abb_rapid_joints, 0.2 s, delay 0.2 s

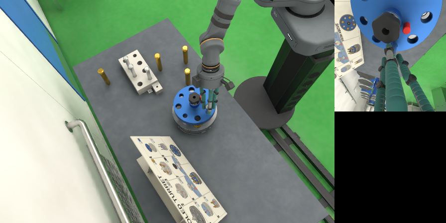R joints 19 -53 42 107 36 23 5, 544 255 184, 10 34 -93, -24 -90 -36, 31. Torso joints 872. Base. Camera 729 669 1122, -1 -43 -90, -96 25 -11
MoveAbsJ [19.3,-53.4,41.6,107.0,36.1,22.8,5.0], vmax, fine, tool0;
g_MoveTo 31.5;
Set_torso [872.1];
Set_base [0.0,0.0,0.0];

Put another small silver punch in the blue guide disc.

MoveAbsJ [18.5,-51.2,37.4,109.0,32.1,25.2,6.9], vmax, fine, tool0;
Set_base [0.0,0.2,0.0];
